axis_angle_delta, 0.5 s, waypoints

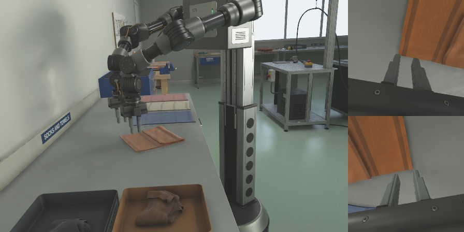R 585 -109 917, 0 0 -100, 100 -10 0, 25. L 604 86 917, 0 0 -100, -99 10 0, 22. Base. Camera 1126 1220 1321, -52 -81 -27, -83 55 -5

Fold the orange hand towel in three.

right position: -0.1 0.1 -6.2; gripper: 2.4
left position: 0.0 0.1 -6.3
base: 0.0 0.0 0.0
